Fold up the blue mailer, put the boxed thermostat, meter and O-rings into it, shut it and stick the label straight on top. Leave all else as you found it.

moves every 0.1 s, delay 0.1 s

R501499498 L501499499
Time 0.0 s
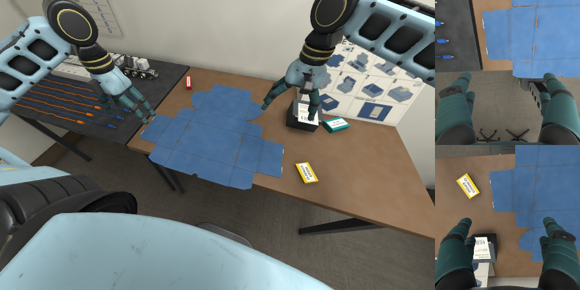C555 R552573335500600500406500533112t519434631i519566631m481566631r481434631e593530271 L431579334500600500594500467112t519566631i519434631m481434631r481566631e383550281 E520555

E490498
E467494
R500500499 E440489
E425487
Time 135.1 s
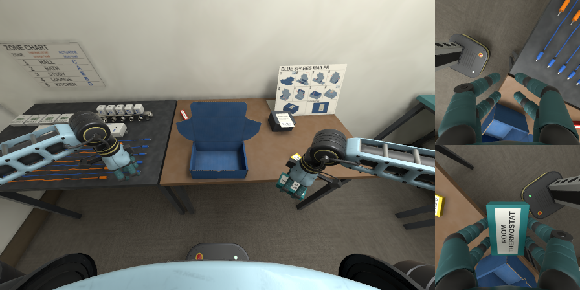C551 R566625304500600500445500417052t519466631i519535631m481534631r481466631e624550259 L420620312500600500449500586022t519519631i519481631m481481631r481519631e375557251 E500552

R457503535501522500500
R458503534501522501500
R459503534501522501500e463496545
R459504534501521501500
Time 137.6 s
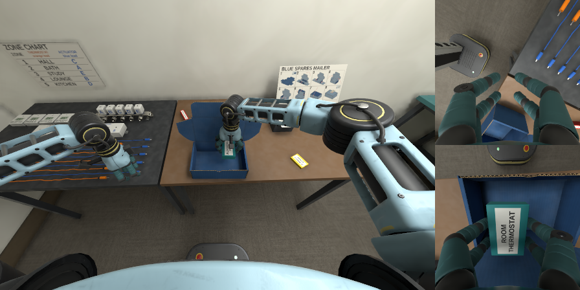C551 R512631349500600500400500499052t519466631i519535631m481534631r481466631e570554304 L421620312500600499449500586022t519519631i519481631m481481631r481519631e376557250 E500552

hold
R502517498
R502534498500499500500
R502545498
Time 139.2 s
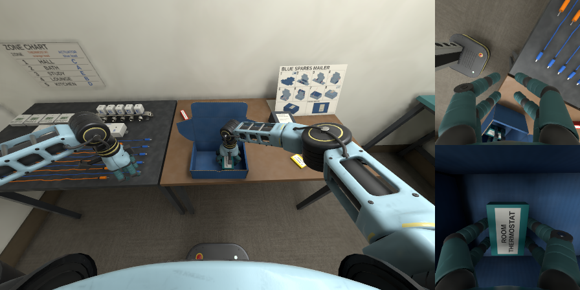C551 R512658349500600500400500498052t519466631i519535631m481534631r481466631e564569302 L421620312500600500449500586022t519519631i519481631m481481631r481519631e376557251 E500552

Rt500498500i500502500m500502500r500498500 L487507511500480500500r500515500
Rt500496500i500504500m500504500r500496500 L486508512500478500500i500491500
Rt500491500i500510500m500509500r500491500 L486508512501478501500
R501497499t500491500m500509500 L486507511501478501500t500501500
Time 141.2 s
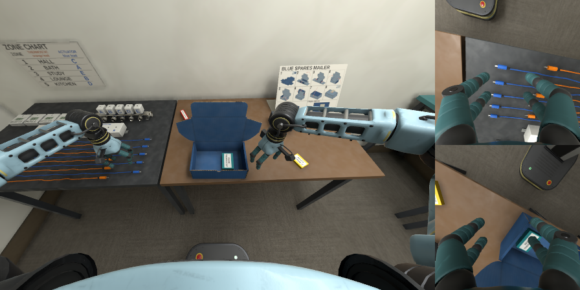C551 R547625331499600501415500447073t519456631i519545631m481544631r481456631e608547285 L395634333500600500403500476056t519536631i519464631m481463631r481536631e379563260 E500552

R550492472499478499500e531500455 L486507512501478501500
R550491472499477499500e528501453 L486507511501479500500e506503512
R550491472499477499500 L491505507501485500500e504499508
R547492474499479499500 Le502499504
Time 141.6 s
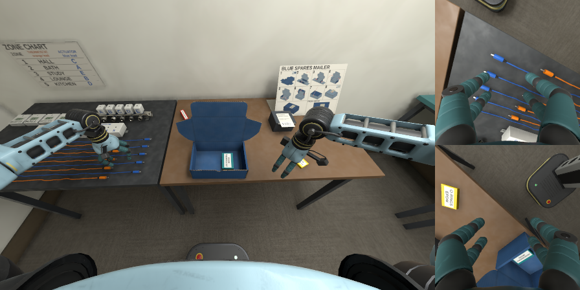C551 R564622322500600501432501426073t519456631i519545631m481544631r481456631e620547269 L390637337500600499413500451056t519536631i519464631m481463631r481536631e381565263 E500552

R533495481499485499500 L499500500
R517498489
hold
hold
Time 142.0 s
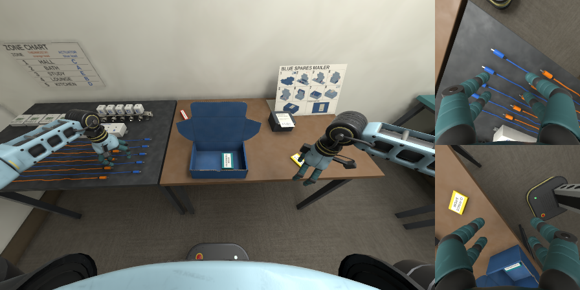C551 R579620315500600501451501413073t519456631i519545631m481544631r481456631e626550256 L388637339500600500418500443056t519536631i519464631m481463631r481536631e381564265 E500552

hold
hold
hold
L501498498
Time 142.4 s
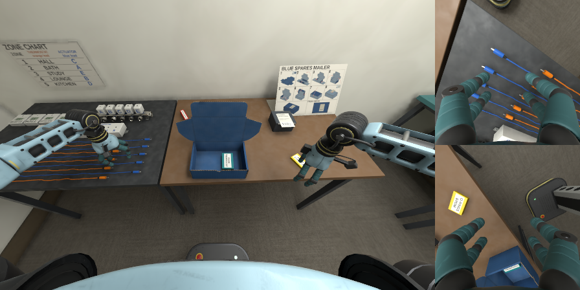C551 R579620314500600500452500412073t519456631i519545631m481544631r481456631e626550255 L388638339500600500418500443056t519536631i519464631m481463631r481536631e381564264 E500552

hold
R500499499
hold
hold
B502500499
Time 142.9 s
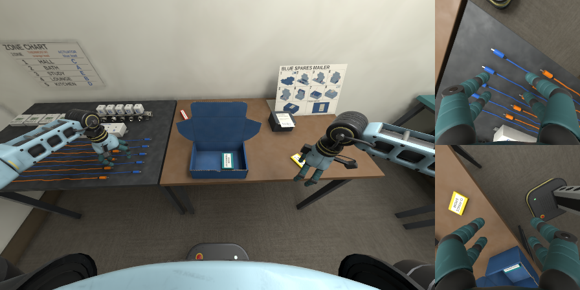C551 R579620314500600500452500412073t519456631i519545631m481544631r481456631e626550255 L388637339500600500418500443056t519536631i519464631m481463631r481536631e381564264 E500552

B508499496
B516498493
B524498489
B532497485
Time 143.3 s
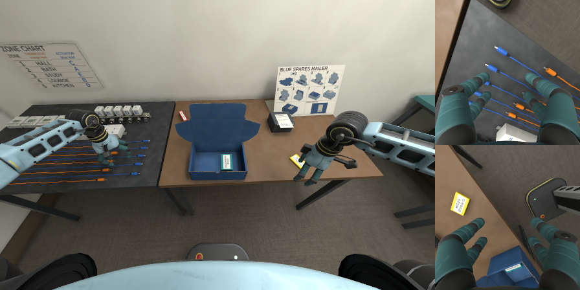C551 R579619315500600501452501412073t519456631i519545631m481544631r481456631e626550257 L388637340500600501418501443056t519536631i519464631m481463631r481536631e382565266 E500552

B539496481
B545496479
B549495477
B552494475
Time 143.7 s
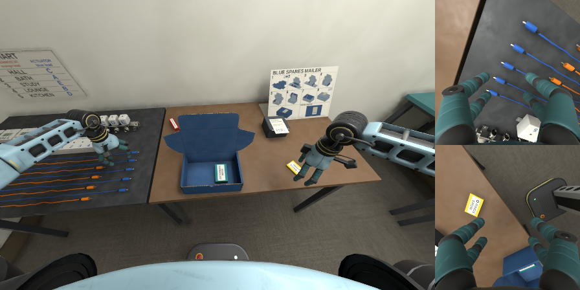C551 R579620315500600500452500412073t519456631i519545631m481544631r481456631e626550258 L388638339500600500418500443056t519536631i519464631m481463631r481536631e382564269 E500552

B555494474
B556494474
B555494474
B553495475
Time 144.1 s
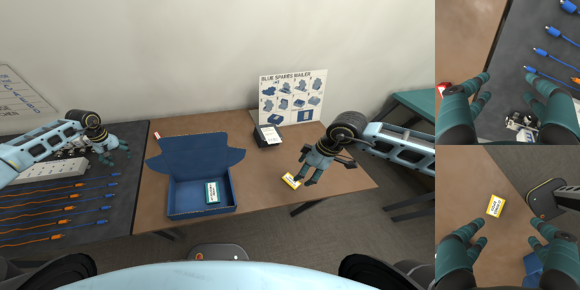C551 R579620314500600500452500412073t519456631i519545631m481544631r481456631e626550255 L388637339500600500418500443056t519536631i519464631m481463631r481536631e381564264 E500552

B550495477
B546495479
B540496481
B534497483
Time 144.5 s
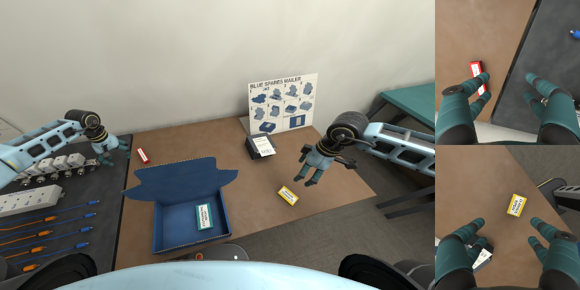C551 R579620314500600500452500412073t519456631i519545631m481544631r481456631e627550256 L388638338500600500418500443056t519536631i519464631m481463631r481536631e382564267 E500552

B527497487
B519498491
B510499495
hold
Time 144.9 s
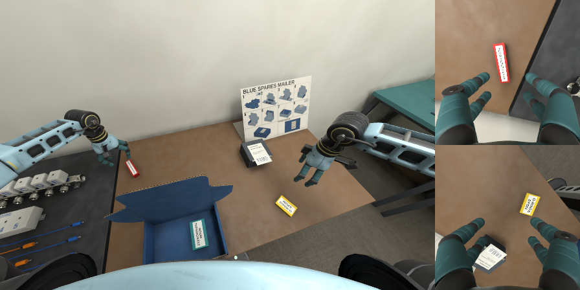C551 R579620313500600500452500412073t519456631i519545631m481544631r481456631e626550253 L388637338500600500418500443056t519536631i519464631m481463631r481536631e381564263 E500552

hold
hold
hold
hold
